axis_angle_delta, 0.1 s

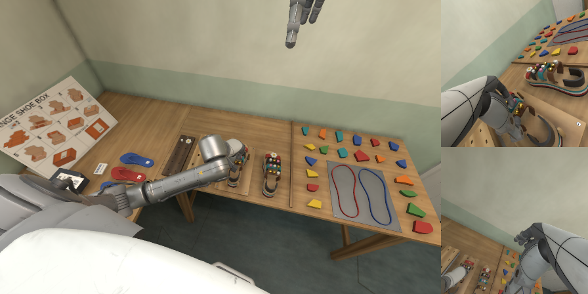R 545 70 623, 0 0 -100, 100 0 0, 104, tips 9 -10 133, 25 112 135, 7 113 135, -11 113 131. L 555 157 99, 6 -1 -100, -96 27 -6, 12, tips 16 -31 122, 18 -70 123, 7 -48 71, -11 -46 62. Base. Head 24 52. Camera 125 32 762, 56 25 -79, 41 -91 0

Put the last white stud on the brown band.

right position: 0.0 0.0 0.0; rotation: 0.12 0.99 0.02 0.1
left position: 0.2 1.0 2.0; gripper: 1.6; thumb: 0.0 0.3 0.0; index: -0.1 -0.2 0.0; middle: -0.1 0.0 0.6; ring: 0.0 0.1 0.6
base: 0.0 0.0 0.0
